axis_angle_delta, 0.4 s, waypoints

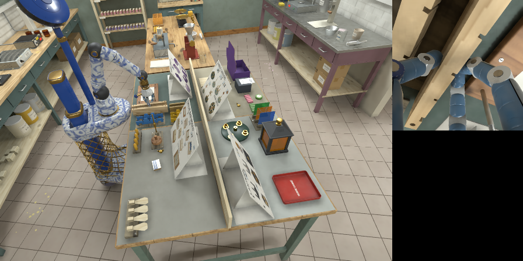R 377 -90 51, 0 1 -100, 21 98 1, 11, tips 0 -28 146, 5 3 146, -5 3 146. Base. Camera 295 -1551 1095, 21 69 -70, 94 -34 -6

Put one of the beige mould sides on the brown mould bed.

position: -0.1 1.7 2.4; rotation: 0.01 0.00 -1.00 6.5; gripper: 1.3; thumb: 0.0 1.6 -0.6; index: -1.9 -1.1 -1.3; middle: 1.9 -1.1 -1.3
